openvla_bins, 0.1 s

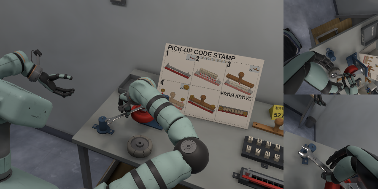R -64 70 1082, -6 78 63, -47 -58 67, 19, tips 13 24 104, 18 56 106, 3 55 105. L -270 -38 1064, 100 2 1, 3 -80 -60, 45, tips 13 -11 104, 18 -68 105, 4 -68 105. Base. Camera 1682, 3 -80 -60

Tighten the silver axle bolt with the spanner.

127 130 128 127 129 127 61 128 128 128 128 128 128 128 128 128 128 128 128 128 128 128 142 128 128 128 128 128 128 128 128 128 128 128 128
